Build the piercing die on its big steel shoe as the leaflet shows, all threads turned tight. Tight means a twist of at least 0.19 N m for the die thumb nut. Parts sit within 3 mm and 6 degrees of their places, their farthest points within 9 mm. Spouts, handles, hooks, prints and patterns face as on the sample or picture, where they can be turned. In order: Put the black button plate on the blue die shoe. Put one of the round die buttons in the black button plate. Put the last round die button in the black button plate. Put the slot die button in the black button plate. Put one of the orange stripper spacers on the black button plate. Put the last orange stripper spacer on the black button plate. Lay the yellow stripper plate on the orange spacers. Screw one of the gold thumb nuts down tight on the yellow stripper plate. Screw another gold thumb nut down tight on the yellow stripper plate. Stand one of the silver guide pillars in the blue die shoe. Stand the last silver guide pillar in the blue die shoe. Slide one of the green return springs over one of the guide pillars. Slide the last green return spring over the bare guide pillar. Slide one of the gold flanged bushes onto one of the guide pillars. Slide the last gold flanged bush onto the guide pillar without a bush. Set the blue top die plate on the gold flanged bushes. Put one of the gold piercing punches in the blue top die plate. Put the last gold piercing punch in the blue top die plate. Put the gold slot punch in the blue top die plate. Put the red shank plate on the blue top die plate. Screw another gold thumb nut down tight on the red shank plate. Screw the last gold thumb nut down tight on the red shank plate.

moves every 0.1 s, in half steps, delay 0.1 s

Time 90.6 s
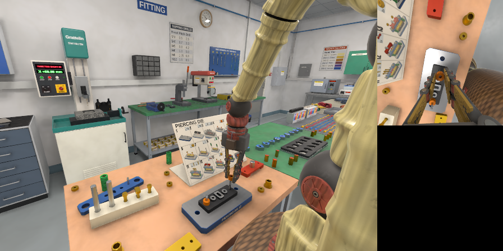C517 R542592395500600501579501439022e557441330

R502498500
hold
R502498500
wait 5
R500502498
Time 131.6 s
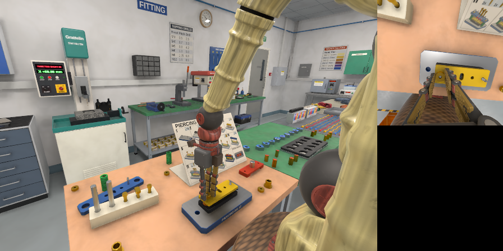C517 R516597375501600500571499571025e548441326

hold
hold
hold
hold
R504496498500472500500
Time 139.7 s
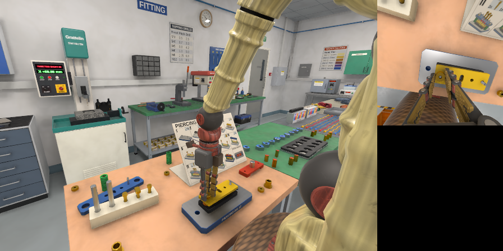C517 R516598375501600500567499574025e548442326

hold
hold
R502496498500500500500
hold
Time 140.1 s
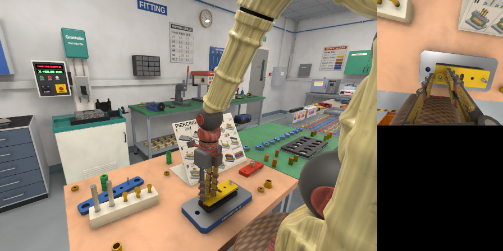C517 R516598375501600501569499572034e548442326

hold
R504498500
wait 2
R502498500500472500500
R502498500500442500500
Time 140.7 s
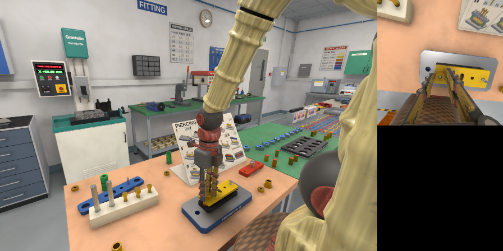C517 R516598375501600501569499572034e548442326

R502496500500414500500
R502496498500396500500
R502496498500388500500
R504498498498386500500
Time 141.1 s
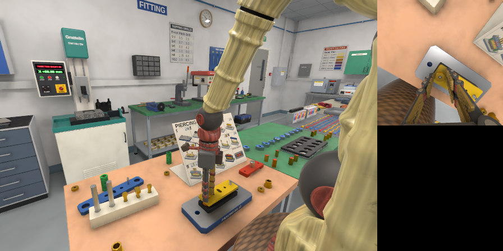C517 R515598375501600501519499598034e548441326

R504498500498386500500
R504498500498386500500
R502498500498386500500
R502498500498386500500
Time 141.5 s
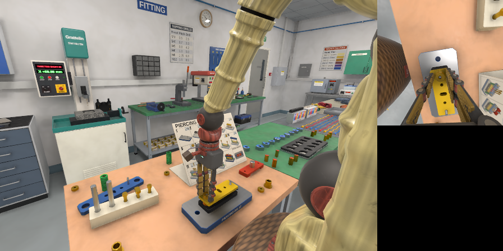C517 R516598375500600501441499581034e548441326

R502496500500384502500
R502496500500384502500
R504496498500386500500
R504498498500386500500
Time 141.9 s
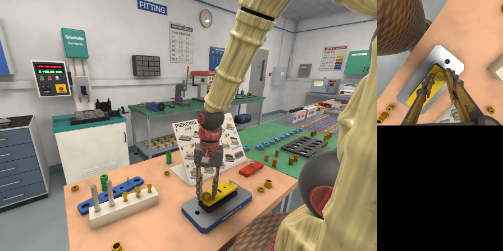C517 R515598375499600500401499510034e548441326

R502498500498386500500
R502498500498386500500
R502498500500386500500
R504496500500386500500
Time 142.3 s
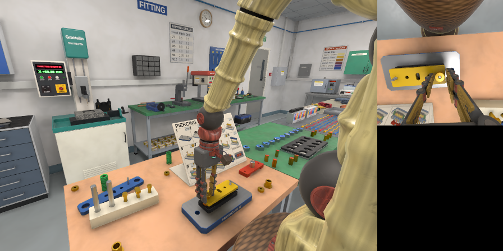C517 R515598375500600499425499434034e548442327

R504496498500386500500
R502496500500386500500
R502498498500384500500
R502498500498384500500
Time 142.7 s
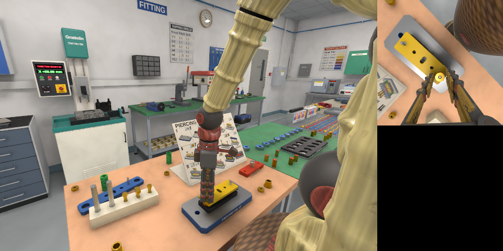C517 R516598375501600499498499400034e548442327

R502498498498386500500
R502496500500386500500
R504496498500386500500
R504498498500386500500
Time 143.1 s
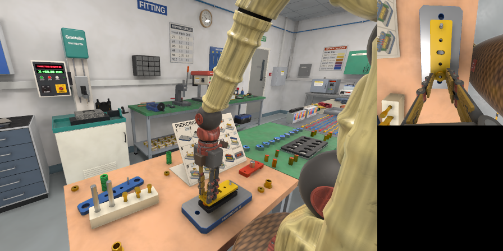C517 R515598375502600499573498432034e547442327

R502498500498386500500
R502498500498388500500
R502496500498404502500
R502496500500426502500
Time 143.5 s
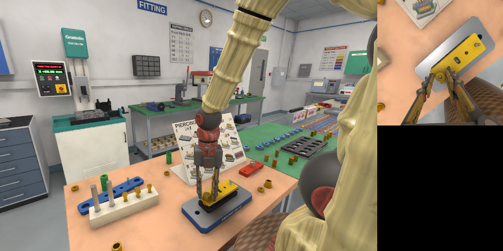C517 R516598375502600500600498507034e547441327

R502496500500458500500
hold
R502498500500498500500
R502498500500500502466
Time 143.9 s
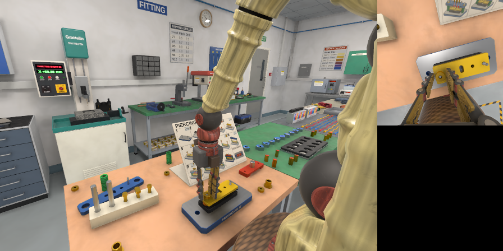C517 R515598375502600500591498541034e547441327

hold
hold
hold
hold
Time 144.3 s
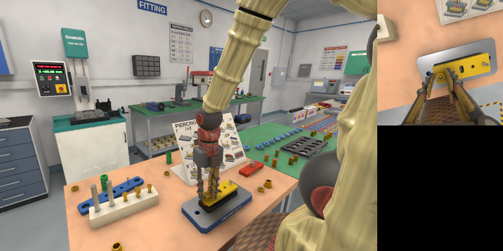C517 R515598375501600500591499542029e548441327

hold
hold
hold
hold
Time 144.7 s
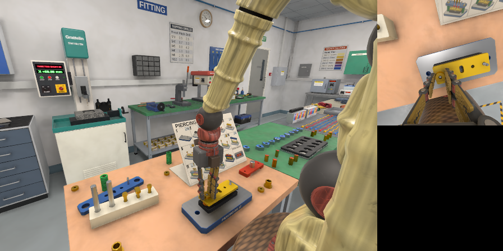C517 R516598375501600500591499541026e548441327

hold
R502496498500528500500
R502496498500558500500
R502496498502586500500
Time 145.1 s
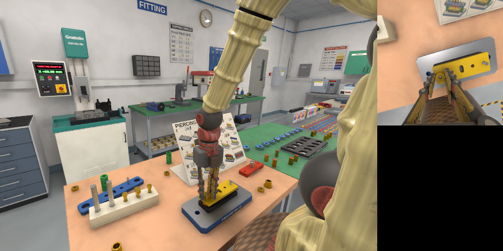C517 R516598375501600500594499535025e548441327

R502496498502604500500
R502496498502614500500
R502496498500616500500
R502496498500614500500
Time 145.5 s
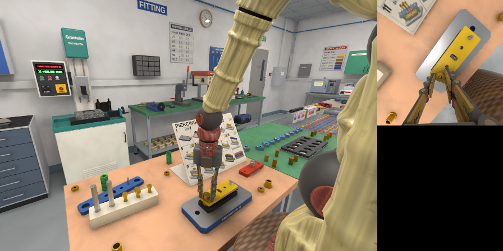C517 R515598375501600500594499466025e548441327

R502498498500614500500
R502498498500614500500
R502498498500616500500
R502498498502616498500
